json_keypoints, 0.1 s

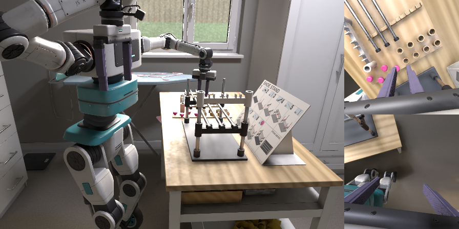R 260 -279 366, 0 0 -100, 0 -100 0, 128. L 377 436 113, -1 0 -100, 100 0 -1, 29. Base. Camera 678 -931 553, -31 88 -36, 94 34 2
{"right": {"points": [259.8, -279.1, 485.5, 259.9, -205.1, 365.5, 259.9, -353.1, 365.5]}, "left": {"points": [378.2, 436.4, 233.1, 401.8, 435.8, 112.9, 353.1, 435.8, 113.3]}, "base": [0.0, 0.0, 0.000]}

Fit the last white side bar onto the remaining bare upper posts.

{"left": {"points": [378.4, 436.1, 233.4, 401.9, 435.5, 113.2, 353.2, 435.5, 113.5]}, "base": [0.0, 0.0, 0.036]}
